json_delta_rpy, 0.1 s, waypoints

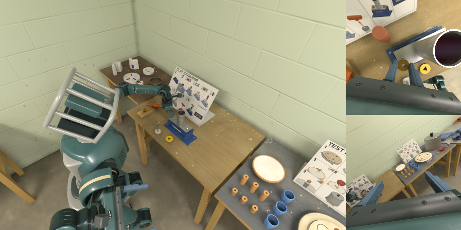R 177 -377 451, 96 -2 -29, -8 -98 -20, 110. L 503 279 129, 23 -7 -97, -28 -96 0, 29. Base. Camera 165 -586 1022, 27 67 -70, 94 -35 2

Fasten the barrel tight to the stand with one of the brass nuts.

{"right": {"position": {"x": 0.1, "y": -0.3, "z": 0.2}}, "left": {"position": {"x": 10.1, "y": 0.9, "z": -6.0}, "rotation": {"roll": 0.1, "pitch": 0.4, "yaw": 0.4}, "grip": 0.19}, "base": {"forward": -0.1, "left": -0.1, "turn_left": 0.0}}
